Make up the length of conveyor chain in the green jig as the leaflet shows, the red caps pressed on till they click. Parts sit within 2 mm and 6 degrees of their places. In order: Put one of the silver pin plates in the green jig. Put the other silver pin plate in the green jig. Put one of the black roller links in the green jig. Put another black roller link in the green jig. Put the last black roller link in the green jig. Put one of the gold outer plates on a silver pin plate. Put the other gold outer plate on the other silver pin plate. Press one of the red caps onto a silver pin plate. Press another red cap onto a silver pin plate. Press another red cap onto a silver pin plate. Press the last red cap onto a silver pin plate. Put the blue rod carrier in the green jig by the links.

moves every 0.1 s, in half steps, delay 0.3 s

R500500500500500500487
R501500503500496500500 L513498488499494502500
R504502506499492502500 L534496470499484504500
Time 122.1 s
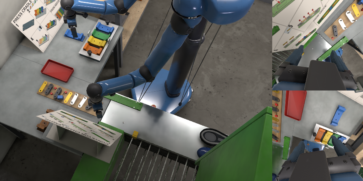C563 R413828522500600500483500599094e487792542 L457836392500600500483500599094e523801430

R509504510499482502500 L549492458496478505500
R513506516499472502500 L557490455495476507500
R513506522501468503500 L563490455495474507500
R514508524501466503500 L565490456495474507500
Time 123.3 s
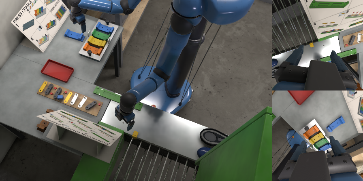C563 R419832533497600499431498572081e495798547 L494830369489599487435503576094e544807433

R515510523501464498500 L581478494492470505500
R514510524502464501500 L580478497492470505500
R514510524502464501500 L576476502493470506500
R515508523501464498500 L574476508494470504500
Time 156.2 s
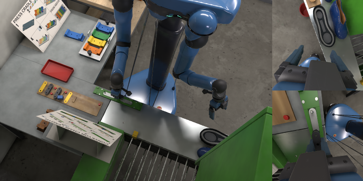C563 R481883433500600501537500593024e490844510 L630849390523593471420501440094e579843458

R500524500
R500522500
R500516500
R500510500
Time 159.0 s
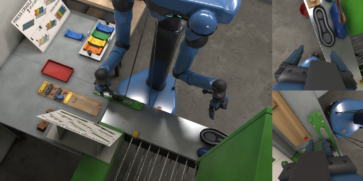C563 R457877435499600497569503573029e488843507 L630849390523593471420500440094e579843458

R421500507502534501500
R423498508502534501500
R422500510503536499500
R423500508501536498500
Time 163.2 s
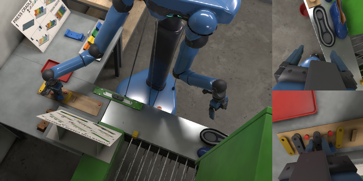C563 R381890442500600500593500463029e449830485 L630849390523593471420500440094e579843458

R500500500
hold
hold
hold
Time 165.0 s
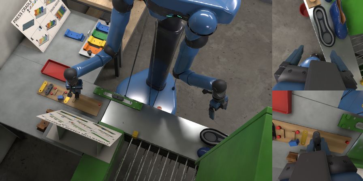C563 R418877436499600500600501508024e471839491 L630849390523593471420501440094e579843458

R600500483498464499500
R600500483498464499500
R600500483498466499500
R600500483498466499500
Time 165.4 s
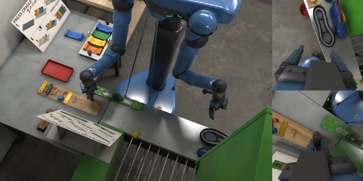C563 R440877432498600499594502535024e481842497 L630849390523593471420501440094e579843458

R600500483498464499500
R602500482499464497500
R601500482501464498500
R600500483501464498500
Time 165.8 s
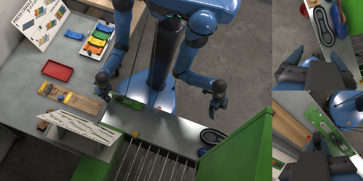C563 R462877429498600497581503558024e487843502 L630849390523593471420501440094e579843458

R600500483501466498500
R600500483501466498500
R598502483501466498500
R589506484503468499500
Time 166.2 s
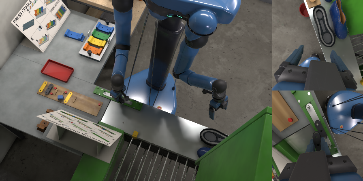C563 R485877425499600498562502578024e489843503 L630849390523593471420501440094e579843458

R564512489503478499500
R534518495503488499500
R513512499
hold
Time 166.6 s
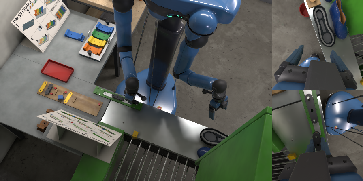C563 R505878422500600499541501591024e492843499 L630849390523593471420501440094e579843458

R501500498
hold
hold
hold
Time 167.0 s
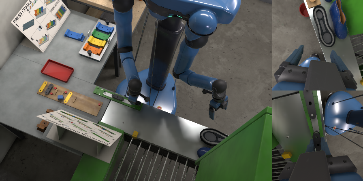C563 R508880422500600500538500592024e492843498 L630849390523593471420501440094e579843458

hold
R500502500
R502506501
R502510501
R500512500
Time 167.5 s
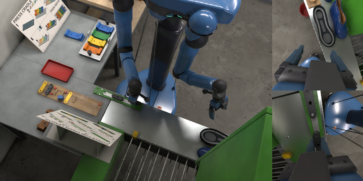C563 R508881422500600500538500592024e492843497 L630849390523593471420500440094e579843458

R500516500
R499522502
R499524502
R500522500
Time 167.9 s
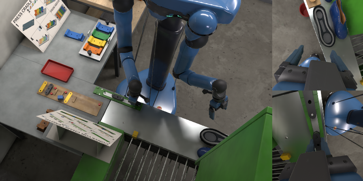C563 R508883422500600500538500592024e492843498 L630849390523593471420500440094e579843458

R500516500
R500510500
hold
hold
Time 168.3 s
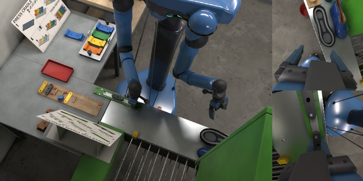C563 R508889422500600500538500592024e492843499 L630849390523593471420500440094e579843458

R500502500500500500510
hold
hold
hold
hold
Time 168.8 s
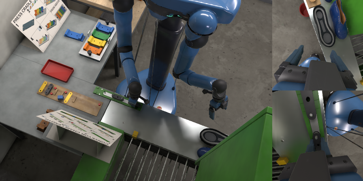C563 R508889422500600500538500592024e492843499 L630849390523593471420500440094e579843458

hold
R499484502
R497466501500500500495
R489450502500502500500
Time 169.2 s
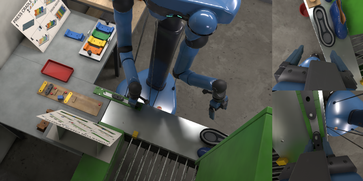C563 R508890422500600500538500592034e492843499 L630849390523593471420500440094e579843458

R475444506500508500500
R445460510498518499500
R415480516496528500500
R401492521496532500500
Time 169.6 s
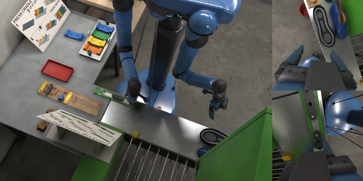C563 R506881422500600499540501592029e492843499 L630849390523593471420500440094e579843458

R399498520497532501500
R397500520499532502500
R397502520502532501500
R396502522502532501500
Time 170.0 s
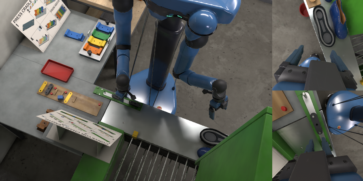C563 R487877426500600496558503581029e490843503 L630849390523593471420500440094e579843458

R394500521501532503500
R394500521501534503500
R396500522502534501500
R397500520502532501500
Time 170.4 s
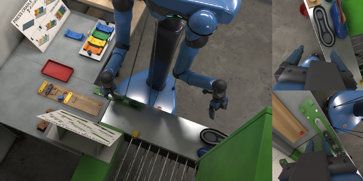C563 R464877430500600497576502565029e488843504 L630849390523593471420500440094e579843458

R397500520502532501500
R394500521502534501500
R394500521504534501500
R397500520504532501500
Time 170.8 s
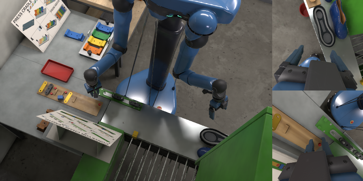C563 R441877435500600498590501543029e484843500 L630849390523593471420500440094e579843458

R397500520502532501500
R397500520500532500500
R396500522500532500500
R396498522501532503500
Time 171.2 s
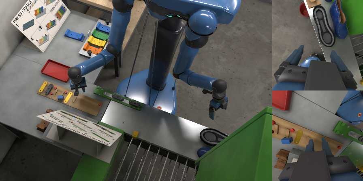C563 R418877439500600500598500519029e474841494 L630849390523593471420500440094e579843458

R395498519501534503500
R395500519499534502500
R397500520499532502500
R399502518500530500500
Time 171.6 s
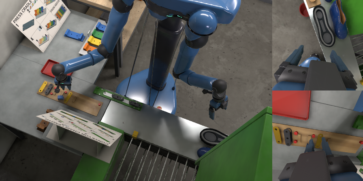C563 R396877444500600500600500494029e461836489 L630849390523593471420500440094e579843458

R408504517500528500500
R438510511501520503500
R470514506501510503500
R489512502499504502500
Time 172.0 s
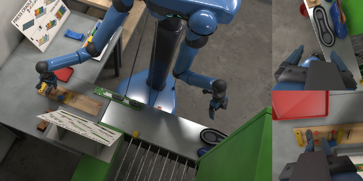C563 R373878448501600500595499470029e445828486 L630849390523593471420500440094e579843458

R494506500499502502500
R496502499
hold
hold
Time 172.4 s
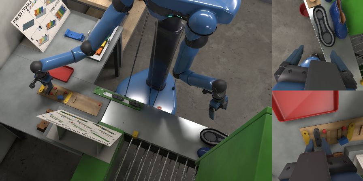C563 R367880450500600500593500463029e438823485 L630849390523593471420500440094e579843458

R500500500
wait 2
R502512501
R502524501
R502538501
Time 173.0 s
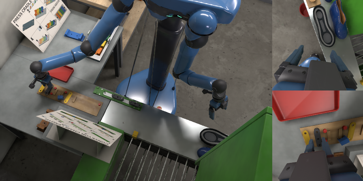C563 R366880449500600500593500463029e438823485 L630849390523593471420501440094e579843458

R500546500
R500538500
R500524500
R500512500
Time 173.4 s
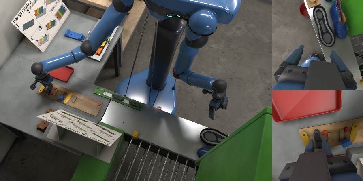C563 R366886450500600500593500463029e438823485 L630849390523593471420500440094e579843458

R501504503
hold
hold
R500500500500500500471
